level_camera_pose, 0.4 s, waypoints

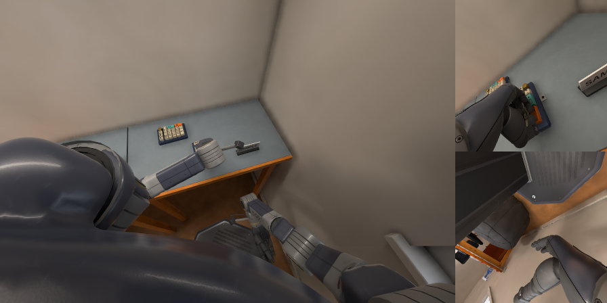R 167 781 -48, 34 -27 -90, 12 96 -24, 96, tips 15 -12 123, 21 106 124, 4 106 125, -13 107 122, -28 104 102. L -70 603 341, 0 100 0, 33 0 -95, 0, tips 17 -34 106, 19 -54 108, 7 -44 74, -10 -40 66, -21 -39 59. Base. Camera 1437, 0 86 52, 100 0 0
R542695238534473410512596476096t500500500i500500500m500500500r500500500l500500500 L482651335500600500533500405000t500500500i500500500m500500500r500500500l500500500 B500500500

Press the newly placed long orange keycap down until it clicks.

R542695238534474410511597476096 L482652335500600500533500405000t500495500i501504500l499500500
